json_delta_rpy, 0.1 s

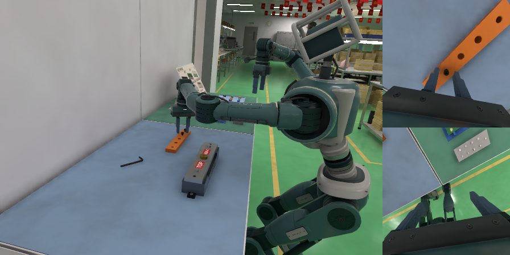R 317 -178 227, 0 0 -100, 0 -100 0, 110. L 566 115 39, 0 1 -100, 70 71 1, 34. Base. Camera -30 1109 458, 46 -83 -33, -86 -50 5

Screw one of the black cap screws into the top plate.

{"left": {"position": {"x": -0.1, "y": -0.6, "z": -0.7}, "grip": 0.00}}
